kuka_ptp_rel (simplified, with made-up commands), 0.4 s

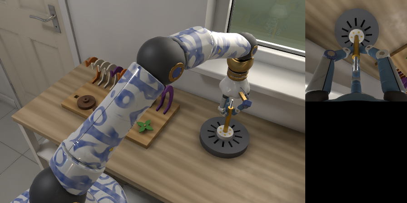R joints 21 47 5 67 -4 65 -118, 616 -185 147, 2 -1 -100, -20 98 -1, 11, tips 0 -15 147, 14 8 146, -8 5 146. Torso joints 573. Base. Camera -86 -327 816, 62 39 -68, 52 -85 -2

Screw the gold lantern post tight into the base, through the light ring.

PTP_REL {A1 -5.27, A2 0.13, A3 -9.28, A4 -0.15, A5 7.27, A6 -0.06, A7 41.88}
GRIP(0.0)
SET_thumb({thumb_x 0.0, thumb_y 5.1, thumb_z -3.0})
SET_index({index_x -6.6, index_y -4.6, index_z -4.0})
SET_middle({middle_x 6.8, middle_y -4.6, middle_z -5.0})
SET_base({forward 0.0, left -0.1, turn_left -0.05})
